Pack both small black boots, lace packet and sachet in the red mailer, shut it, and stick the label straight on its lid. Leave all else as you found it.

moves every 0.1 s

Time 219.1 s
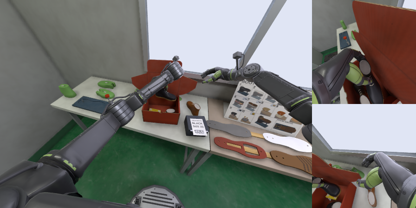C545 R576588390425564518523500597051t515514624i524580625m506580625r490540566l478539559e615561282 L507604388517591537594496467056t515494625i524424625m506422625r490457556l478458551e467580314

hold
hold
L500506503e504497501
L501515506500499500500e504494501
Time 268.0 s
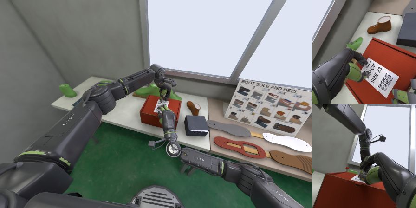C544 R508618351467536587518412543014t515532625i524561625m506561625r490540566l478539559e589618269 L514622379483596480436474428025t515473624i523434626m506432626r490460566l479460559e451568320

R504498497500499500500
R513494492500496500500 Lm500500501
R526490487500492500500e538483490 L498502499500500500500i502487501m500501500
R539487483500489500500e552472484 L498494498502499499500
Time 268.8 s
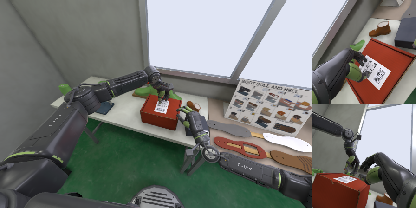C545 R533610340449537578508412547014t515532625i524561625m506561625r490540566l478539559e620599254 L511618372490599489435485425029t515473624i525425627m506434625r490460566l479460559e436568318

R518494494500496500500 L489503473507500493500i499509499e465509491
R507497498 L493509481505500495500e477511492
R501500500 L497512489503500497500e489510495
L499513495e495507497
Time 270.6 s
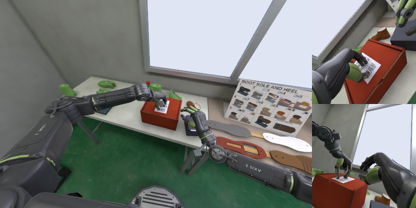C545 R539609339446537576507412547014t515532625i524561625m506561625r490540566l478539559e624595251 L509623364508599509435512425025t515473624i524433625m506434625r490460566l479460559e419576312

Rt500476500i500523500m500522500 L496482500t501522499i500482500m500482500
Rt500475500i500525500m500523500 L486471500t500518500
Rm500517500 L475466499t500507500
Ri500507500 L464466500
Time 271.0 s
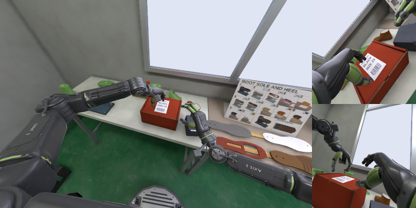C545 R539609339446537576507412547064t515507625i524587625m506586625r490540566l478539559e624595251 L503613364508599510435513425061t515493624i524416626m506416625r490460566l479460559e414571310

L457470500t500498500
Ri500501500 L454472501e469482483
L456473501
L466478501
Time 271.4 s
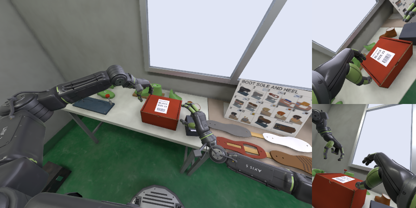C545 R539609339446537576507412547070t515505625i524589625m506589625r490540566l478539559e624595251 L485601365508599510435513425060t515491624i524416625m506416625r490460566l479460559e401564303

L476484500
L487492499
hold
hold
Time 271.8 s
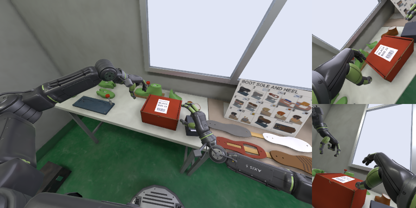C545 R539609339447537576507412547070t515505625i524589625m506589625r490540566l478539559e624595251 L478597365508599509435513425060t515491624i524416625m506416625r490460566l479460559e397563300

hold
R506492494501499500500
R514484488
R523476481
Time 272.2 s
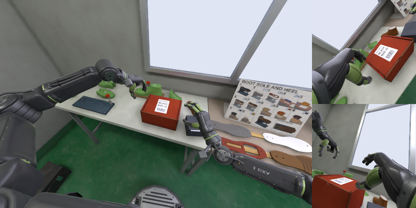C545 R543605336446536576506412547070t515505625i524589625m506589625r490540566l478539559e627592248 L478597365508599509435512425060t515491624i524416625m506416625r490460566l479460559e397563299

R528472477
R524475480500500500500
R517481485
R508489493
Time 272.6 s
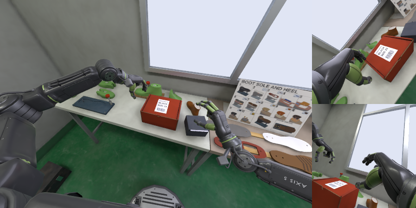C545 R552596329446536576506412547070t515505625i524589625m506589625r490540566l478539559e634580238 L478597365508599509435513425060t515491624i524416625m506416625r490460566l479460559e396563300

R502496498
hold
hold
hold
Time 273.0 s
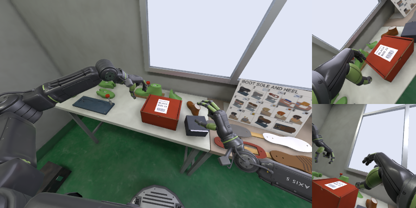C545 R553595329446536576506412547070t515505625i524589625m506589625r490540566l478539559e634579237 L478597365508599509435512425060t515491624i524416625m506416625r490460566l479460559e397563300

hold
hold
hold
hold
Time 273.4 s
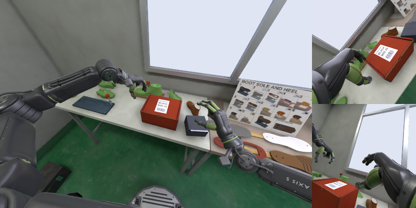C545 R553595329446536576506412547070t515505625i524589625m506589625r490540566l478539559e634579237 L478597365508599509435512425060t515491624i524416625m506416625r490460566l479460559e397563300

hold
hold
hold
hold
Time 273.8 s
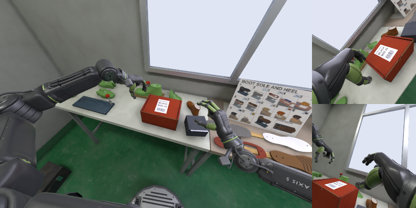C545 R553595329446536576506412547070t515505625i524589625m506589625r490540566l478539559e634579237 L478597365508599509435512425060t515491624i524416625m506416625r490460566l479460559e397563300

done
